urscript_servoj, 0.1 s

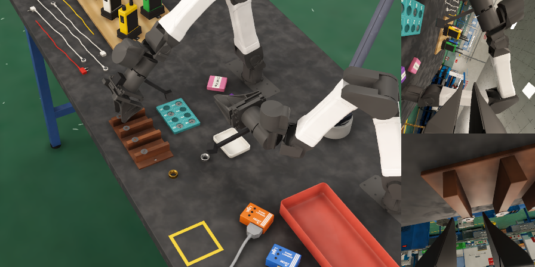R joints -6 13 116 10 91 1, 492 -348 890, 65 -8 -76, 13 99 1, 44. L joints 47 18 133 -64 41 -78, 319 -128 1022, -10 -99 3, 17 1 98, 16. Camera 1095 893 2207, -40 -57 -71, -82 57 1
servoj([-0.1090, 0.2293, 2.0289, 0.1688, 1.5799, 0.0185]) # right
rq_move(104) # right
servoj([0.8272, 0.3088, 2.3282, -1.1102, 0.7240, -1.3643]) # left
rq_move(201) # left

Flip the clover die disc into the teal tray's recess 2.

servoj([-0.1092, 0.2293, 2.0298, 0.1615, 1.5790, 0.0181]) # right
servoj([0.8273, 0.3088, 2.3284, -1.1152, 0.7256, -1.3982]) # left
